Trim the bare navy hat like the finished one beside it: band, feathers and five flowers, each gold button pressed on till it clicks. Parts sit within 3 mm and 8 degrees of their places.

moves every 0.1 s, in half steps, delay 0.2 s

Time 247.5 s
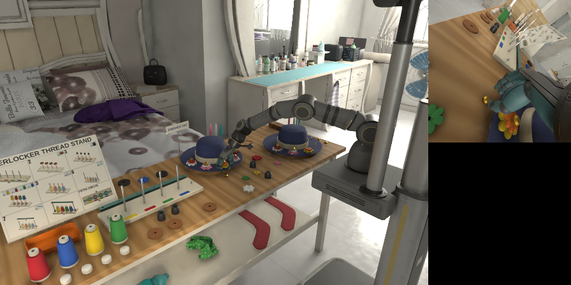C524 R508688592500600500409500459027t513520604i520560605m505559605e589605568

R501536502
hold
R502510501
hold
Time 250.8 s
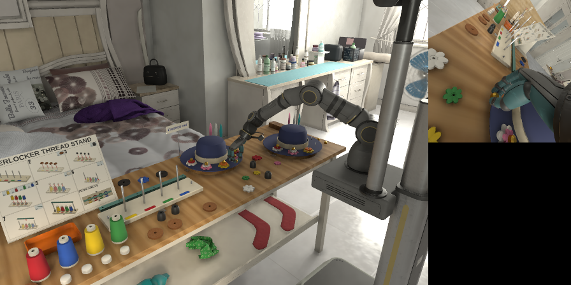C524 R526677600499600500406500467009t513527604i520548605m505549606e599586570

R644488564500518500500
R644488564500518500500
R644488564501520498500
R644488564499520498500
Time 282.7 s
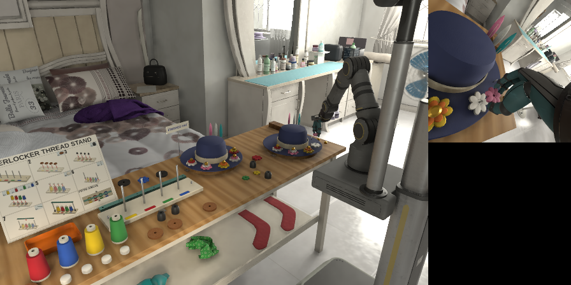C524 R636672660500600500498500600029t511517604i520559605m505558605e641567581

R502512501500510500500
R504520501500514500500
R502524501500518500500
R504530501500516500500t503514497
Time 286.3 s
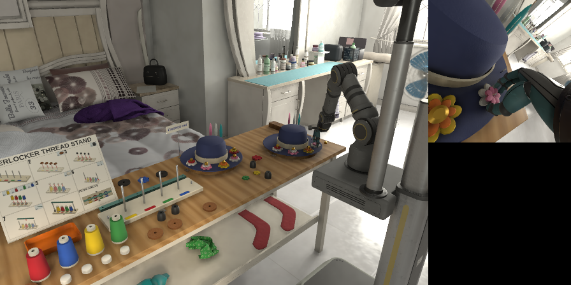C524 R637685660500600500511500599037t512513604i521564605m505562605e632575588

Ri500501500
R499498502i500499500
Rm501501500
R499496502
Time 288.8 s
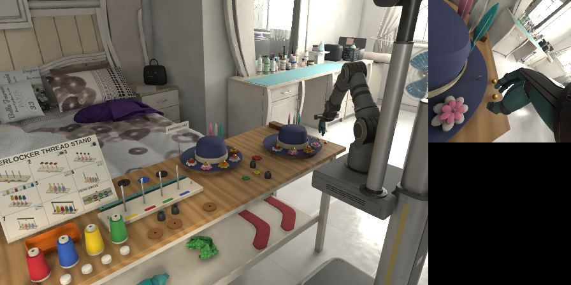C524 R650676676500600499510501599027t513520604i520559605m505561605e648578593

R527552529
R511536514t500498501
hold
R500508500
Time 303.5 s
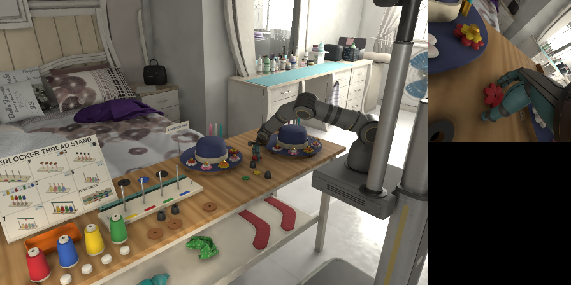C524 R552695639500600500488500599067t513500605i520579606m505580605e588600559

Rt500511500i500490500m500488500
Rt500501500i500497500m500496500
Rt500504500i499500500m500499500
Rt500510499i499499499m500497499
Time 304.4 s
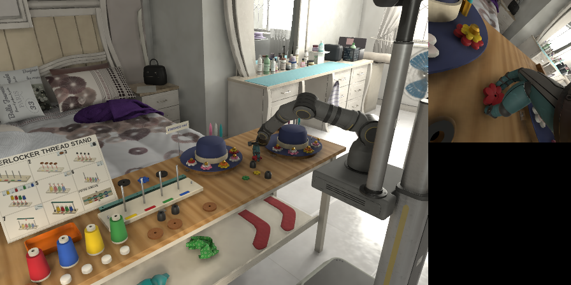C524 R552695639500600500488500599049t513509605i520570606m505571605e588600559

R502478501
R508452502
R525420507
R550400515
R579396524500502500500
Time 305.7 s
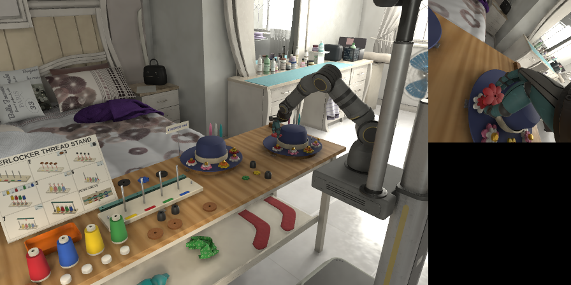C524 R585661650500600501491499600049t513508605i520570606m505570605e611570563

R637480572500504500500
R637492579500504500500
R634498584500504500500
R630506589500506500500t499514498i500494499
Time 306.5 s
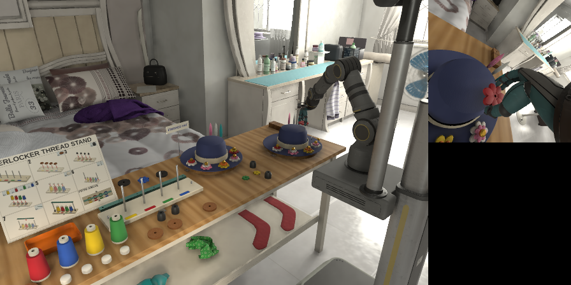C524 R625659674500600500495500600049t512508604i520569605m505570605e635570582

R551552540t501515499
R527538521
hold
hold
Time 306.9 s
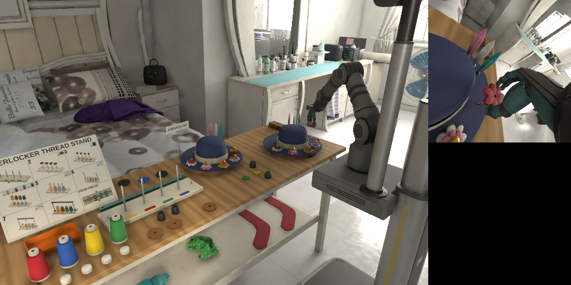C524 R635666681500600499497501600049t512508604i521569605m505570605e641576591

hold
R500500500502500501500
hold
Rt502515499i499494500
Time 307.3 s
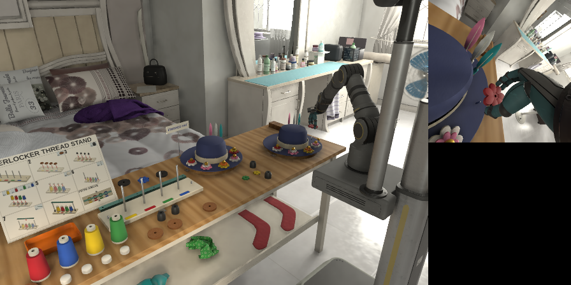C524 R636668682500600500497500600049t512508605i521569605m505570605e641577591

hold
R498502499
R498516499
R498534499
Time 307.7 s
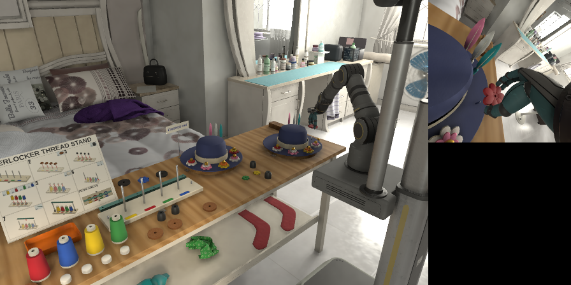C524 R636668682500600501497499600049t513509605i520570605m505570605e641577591

R498550501
R499560502
R500556500
R500546500
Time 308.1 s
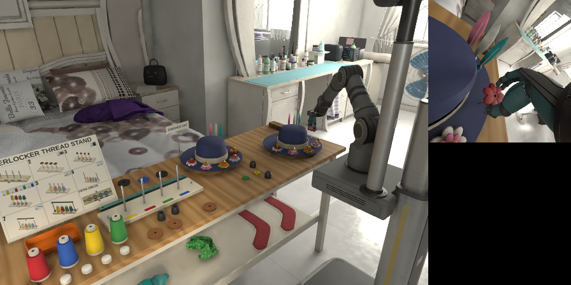C524 R636674682500600500497500600049t513509605i520570605m505570605e641580594

R500528500
hold
hold
hold
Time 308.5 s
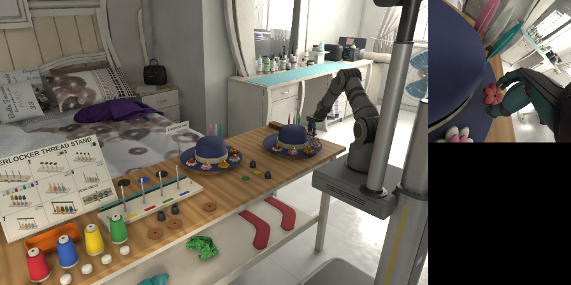C524 R636680682500600500497500600049t513509605i520570605m505570605e642583596

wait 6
R500500500
R502504501
R502508501
R502512501
R500514500
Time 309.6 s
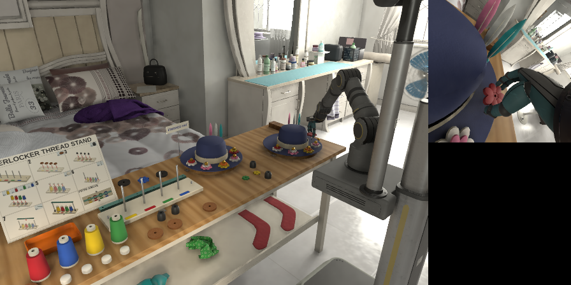C524 R636681682500600500497500600049t513509605i520570605m505570605e642583596

R500516500
R500516500
R500516500
R501516498
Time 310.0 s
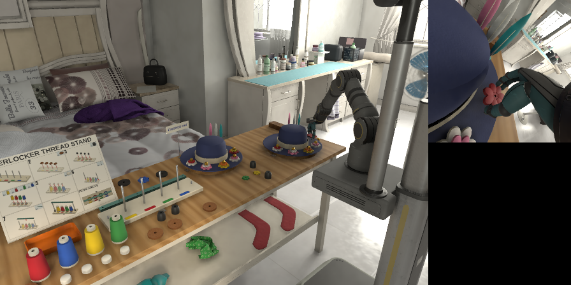C524 R636683682500600501497499600049t513509605i520570605m505570605e642584597

R500516500t500514499
R500514500
R500514500
R500516500
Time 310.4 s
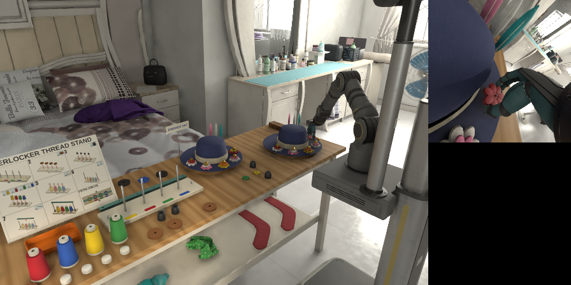C524 R636686682500600500497500600049t513508605i520570605m505570605e642586598

R500514500
hold
hold
R500500500
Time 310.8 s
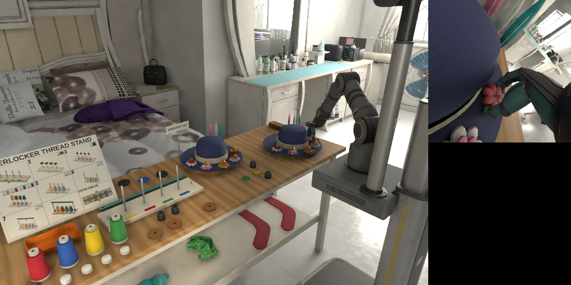C524 R636688682500600500497500600049t513508605i520570605m505570605e642587599

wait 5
Rt500509499i500497500m500495499
R500498500t500501500i500499500m500499500
Rt500499500i500501500m500501500
Rt500499500i500502500m500502500
Rt500499500i500503500m500502500
Rt500498500i500503500m500503500
Rt500496500i500504500m500504500
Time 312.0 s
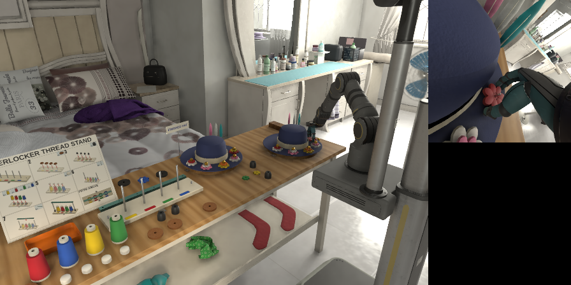C524 R636688682500600500497500600053t513506605i520571605m505572605e642587599

Rt500497500
hold
Ri500501500
hold
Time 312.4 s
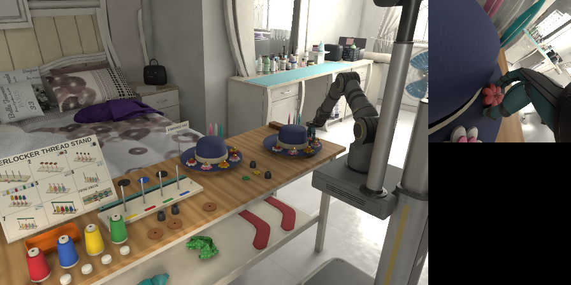C524 R636688682500600500497500600060t513503605i520576605m505576605e642587599

R500498500
R500496500
hold
R500494500
R500492500
R500484500
R500474500
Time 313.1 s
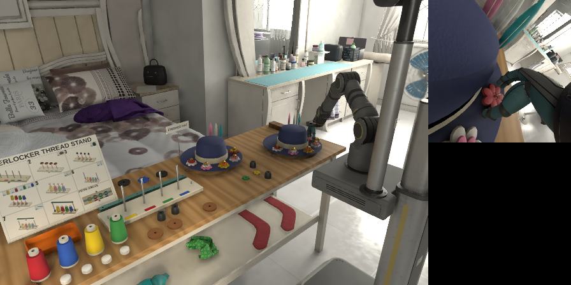C524 R636687682500600501497499600060t513503605i520576605m505576605e642586599

R500464500
R500458500
R500462500
R500474500
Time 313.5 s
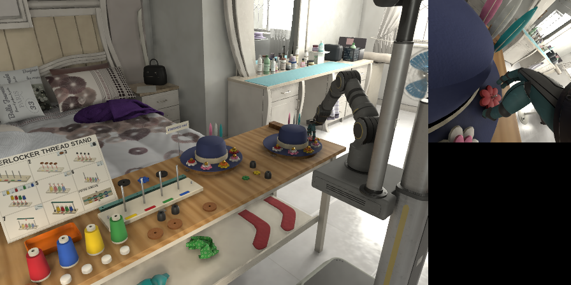C524 R636683682500600501497499600060t513503605i520576605m505576605e642584597

hold
hold
hold
hold
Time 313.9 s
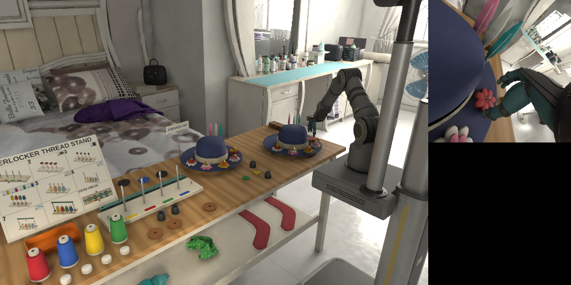C524 R636679682500600500497500600060t513503605i520576605m505576605e642582596

R492478493500502500500t500503500i500496500m500495500
R482456484t500504500
R465426469500504500500i500496500
R451408454500506500500t499500500i499500500m500499500
R433400438500510500500t500504500i500498500m500498500
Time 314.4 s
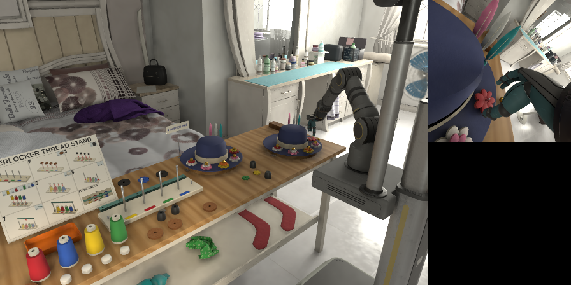C524 R635676681500600501497499600054t513505605i520572605m505572605e639579593

R419408423498512499500t500501500i500499500m500499500
R404432411498514499500t500502500m500498500
R396458402498514499500t500507500i500496500m500496500
R389478398500514500500t500501500i500499500m500501500
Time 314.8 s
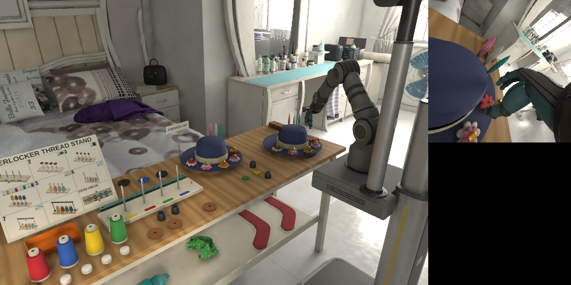C524 R624661671500600501502499600050t513508605i520571605m505570605e628569579

R387490395500516500500t500499500
R385500395500516500500i500502500
R383506394500516500500m500501500
R383514394500514500500
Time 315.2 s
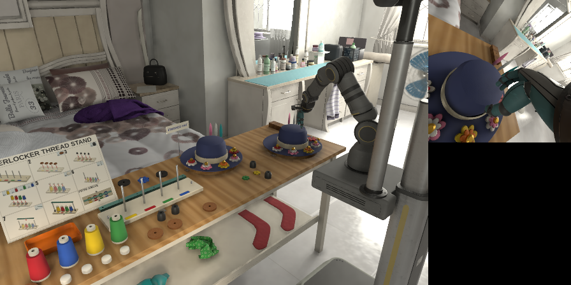C524 R608658656500600500510500600048t513509605i520570605m505570605e615567563

R385522395500514500500
R387532395500514500500
R387536397500514500500
R387538397500514500500
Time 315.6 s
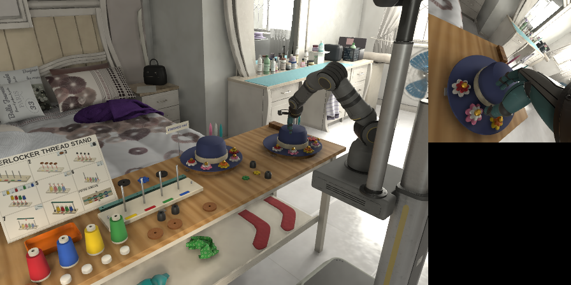C524 R590660639500600500518500598050t513508605i520571605m505571605e604572547

R389538398498514499500
R389538396498514499500
R389540398498514499500
R389540398500514500500
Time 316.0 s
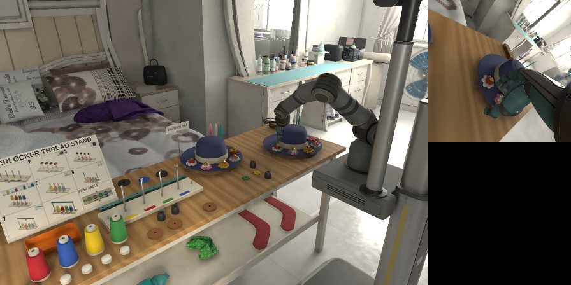C524 R573666623500600500526500597050t513508605i520571605m505571605e597580534

R392544399500514500500
R402554408500512500500
R419564423500512500500
R445568448
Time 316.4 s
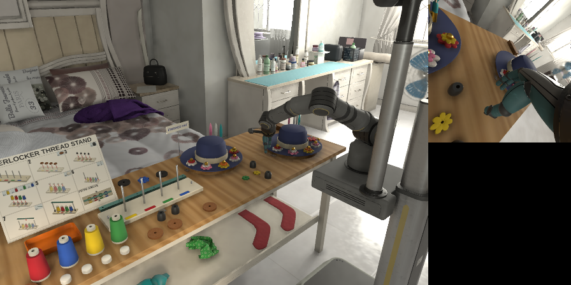C524 R556672607500600500533500594050t513508605i520571605m505571605e592590526

R467562469
R486544485
hold
hold
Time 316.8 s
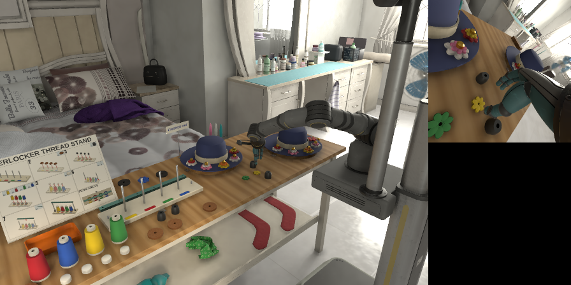C524 R547682599501600501537499593050t513508605i520571605m505571605e589599525

hold
hold
hold
hold
R503498503
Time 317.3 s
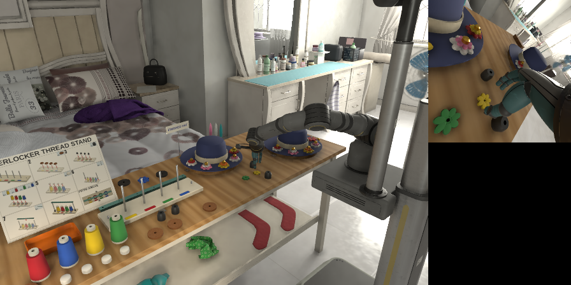C524 R546684598500600500537499593050t513508605i520571605m505571605e588600525

R503498505
hold
hold
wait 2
R502514499
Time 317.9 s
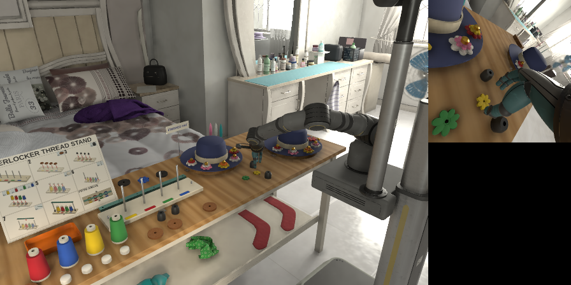C524 R546684599500600500537499593050t513508605i520571605m505571605e588599525

R502530499
R503548497
R502556499499498502500
R502552499
R502542501
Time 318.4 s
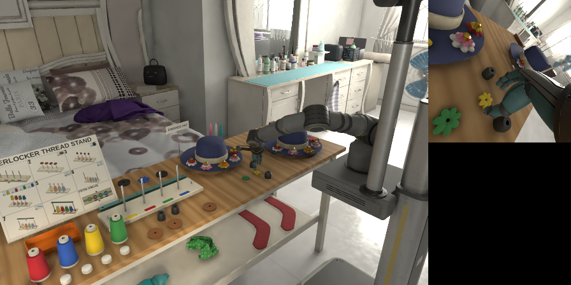C524 R547688598500600500537499593050t513508605i520571605m505571605e587603525

hold
hold
R500504500
hold
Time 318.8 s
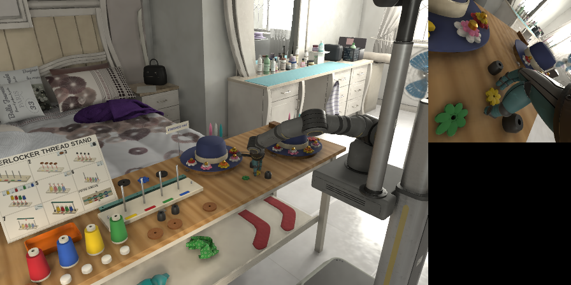C524 R547695598500600500536500593050t513508605i520571605m505571605e586606526

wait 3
Rt500505500i500495500m500494500
Rt500510500i500489500m500489500
Rt500511500i500488500m500488500
Rt500511500i500488500m500488500
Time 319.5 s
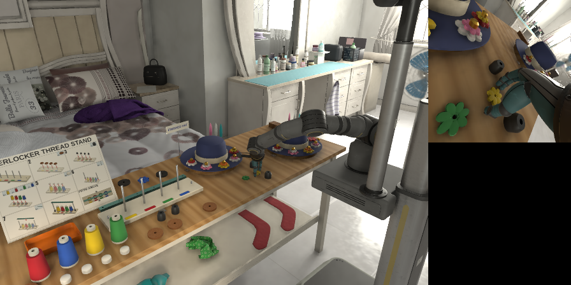C524 R547695598500600500536500593046t513510605i520568606m505569605e586606526

Rt500510500i500494500m500495500
Rt500503499i500498499m500500499
Rt501509497i499497498m500498498
Rt501514496i499494498m500495498
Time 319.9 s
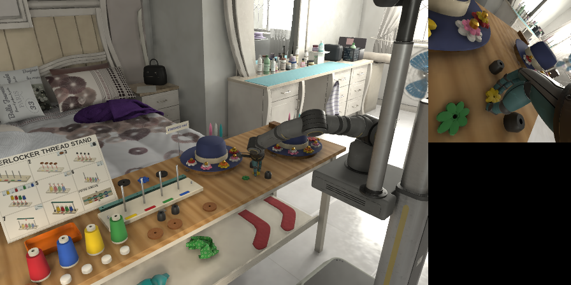C524 R547695598499600500536500593032t513515606i520559606m505560606e586605526

Rt501515497
R501500502i499492499m500494499
Rm500494498
hold
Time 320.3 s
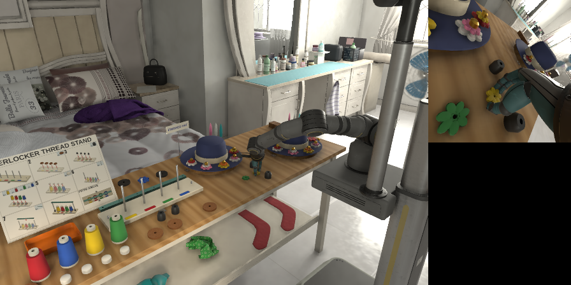C524 R547695598500600500536500593031t513516604i520560605m505559605e586606526

hold
R501480502
R507456506
R519430520498498499500
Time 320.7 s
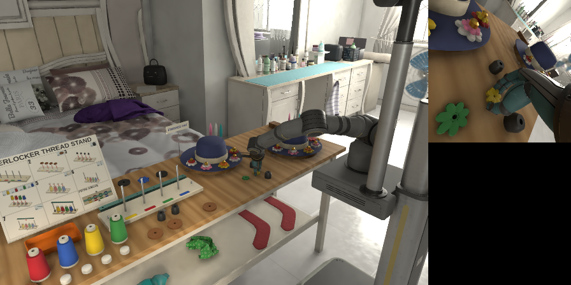C524 R547695598500600500536500593030t513516604i520559606m506559605e587605526

R539414537499496498500
R562418558501492498500
R581428577500490500500
R595440587500488500500
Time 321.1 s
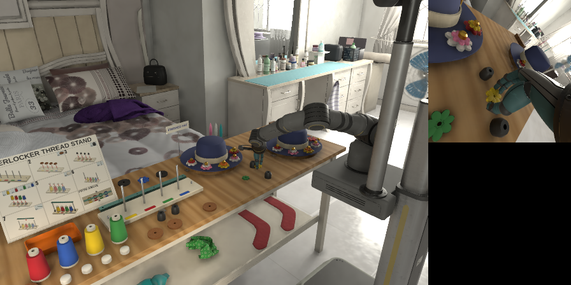C524 R551683602500600500534500594030t513516604i520559606m506559605e589597526

R600446592500486500500
R603448596500486500500
R603450596500486500500
R603450596500488500500
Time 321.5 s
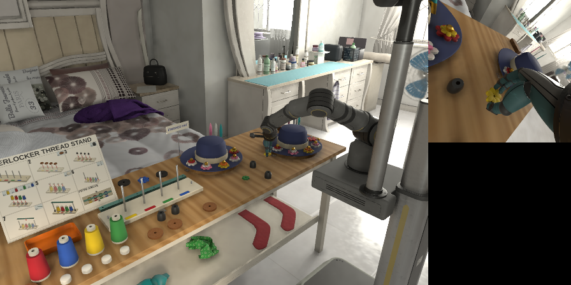C524 R565674616500600500528500596030t513516604i520559606m506559605e593586532

R603450596501488498500
R603450596501486498500
R603450596501486498500
R603450596500486500500
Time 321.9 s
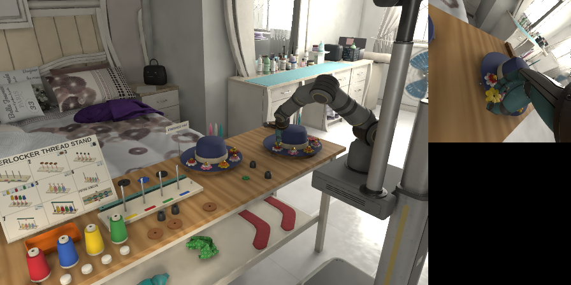C524 R583666632500600500520500598030t512516604i520559606m506558605e599576543

R603452596500486500500
R604460598500486500500
R606468601500486500500
R608480601502486501500
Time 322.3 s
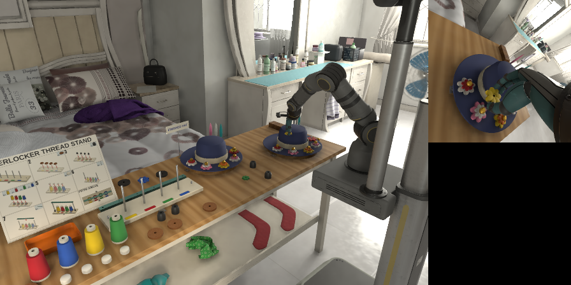C524 R598659647500600499512500599030t512516604i520559606m506558605e609569556

R608488601502486501500
R609496602502486501500
R609502602500486500500
R610516600500486500500
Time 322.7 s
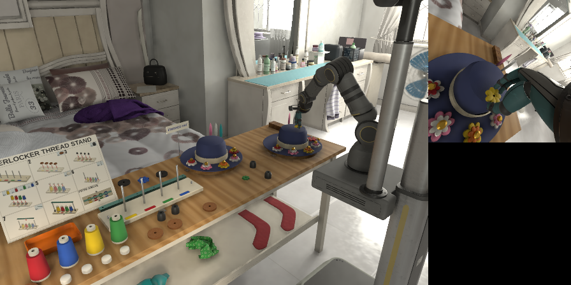C524 R612657661501600500506500600030t512516604i520559606m506558605e621567570

R605534594499488502500
R594552584501490502500
R579566572501490502500
R558566551t503514497m500496499
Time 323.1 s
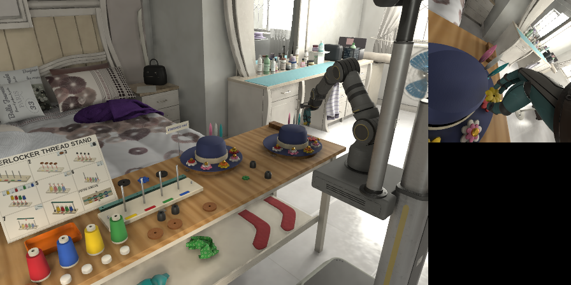C524 R630663677500600499498501600030t512516604i520559606m506558605e634571584

R538558532
R520538516500498500500
hold
R503508503t501513498i498491498
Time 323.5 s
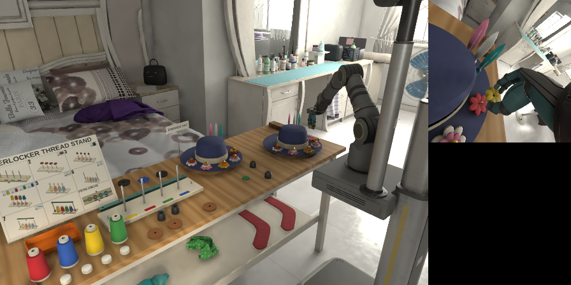C524 R636671682500600500495500600030t514516604i520560606m506559605e641578593

hold
hold
hold
hold
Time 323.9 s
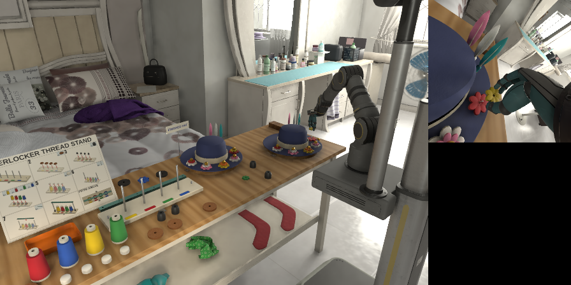C524 R636672683500600500495501600030t514516605i520560606m506558605e642579593

hold
hold
R499500498
hold
Rt500513497
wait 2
R502510501500496500500
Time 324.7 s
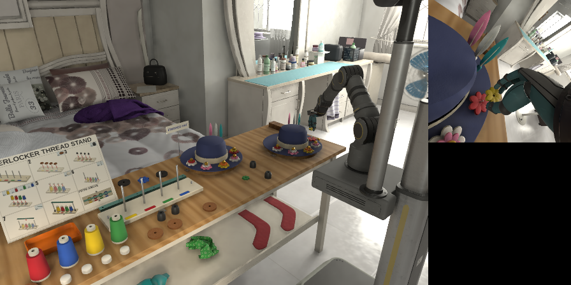C524 R636672682500600500495500600030t513516604i520560606m506559605e642579593

R503520503500490500500
R505534504500488500500
R503542503500488500500
R502540501
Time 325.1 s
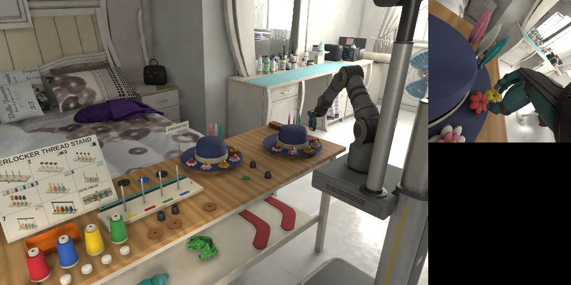C524 R636673682500600500493500600030t513516604i520560606m505559605e644580594

R500534500
hold
hold
R500504500
